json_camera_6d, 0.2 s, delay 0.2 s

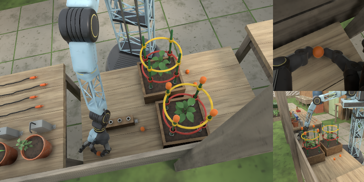R -222 362 1086, -12 86 49, -94 -26 22, 18, tips 0 -23 175, 30 103 173, 0 19 177, -30 108 170. Base. Camera 1158, -11 -42 -90
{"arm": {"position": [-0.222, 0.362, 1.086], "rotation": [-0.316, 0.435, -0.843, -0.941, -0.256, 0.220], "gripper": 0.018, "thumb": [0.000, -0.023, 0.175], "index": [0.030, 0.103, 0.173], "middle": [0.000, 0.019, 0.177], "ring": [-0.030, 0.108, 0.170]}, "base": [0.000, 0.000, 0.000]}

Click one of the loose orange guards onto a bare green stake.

{"arm": {"position": [-0.199, 0.297, 1.038], "rotation": [-0.330, 0.430, -0.841, -0.935, -0.275, 0.226], "gripper": 0.004, "thumb": [0.000, -0.003, 0.167], "index": [0.030, 0.096, 0.176], "middle": [0.000, -0.010, 0.164], "ring": [-0.030, 0.106, 0.171]}, "base": [0.000, 0.000, 0.000]}
